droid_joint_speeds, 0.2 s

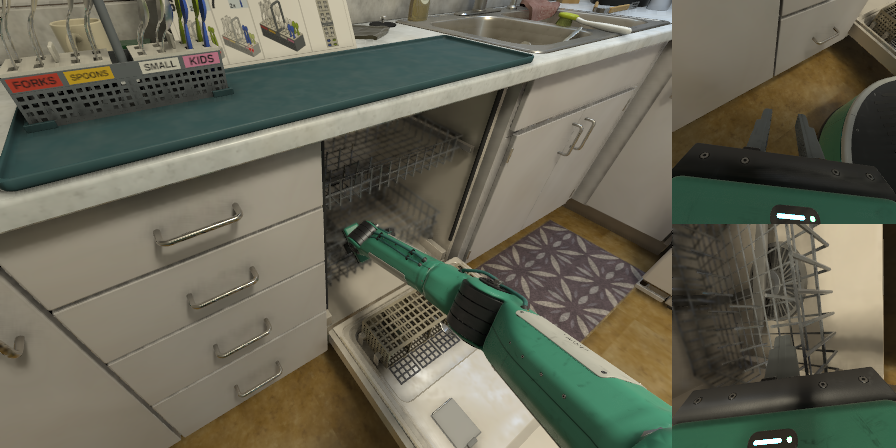R joints 57 5 -69 35 34 -39 -73, 854 -102 372, 61 5 -79, -70 -41 -58, 0. L joints 25 92 -130 123 -87 -60 -40, 129 432 410, 72 -20 -66, -26 -97 1, 31. Torso joints 310. Base. Head -3 41. Camera 137 -3 1108, 75 -4 -66, -6 -100 0

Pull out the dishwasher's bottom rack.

[-0.10, 0.05, -0.01, 0.06, -0.08, 0.06, 0.08, 1.00, 0.00, 0.00, 0.00, 0.00, 0.00, 0.00, -0.01, 0.72, 0.000, 0.000, 0.000, 0.00, 0.00, 0.00]
